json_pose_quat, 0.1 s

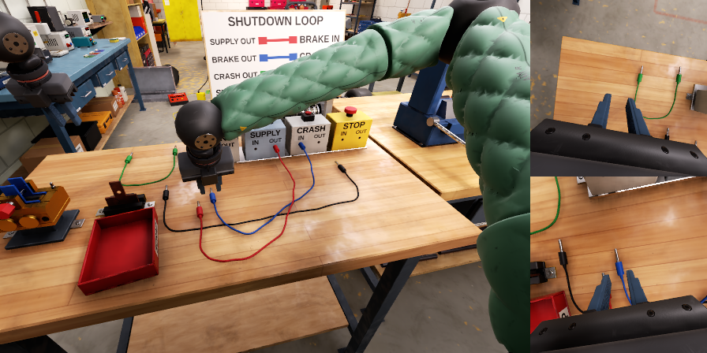R 646 -45 58, 34 -1 -94, -1 -100 1, 28. L 879 273 179, 32 -6 -95, -17 -98 0, 27. Camera 147 -25 440, 77 -25 -59, -31 -95 0
{"right": {"position": [0.646, -0.045, 0.058], "rotation": [0.004, 0.985, -0.006, 0.173], "gripper": 0.028}, "left": {"position": [0.879, 0.273, 0.179], "rotation": [0.015, 0.983, -0.086, 0.164], "gripper": 0.027}}

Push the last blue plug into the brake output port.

{"right": {"position": [0.646, -0.048, 0.057]}, "left": {"position": [0.879, 0.271, 0.181], "rotation": [0.015, 0.983, -0.086, 0.163]}}
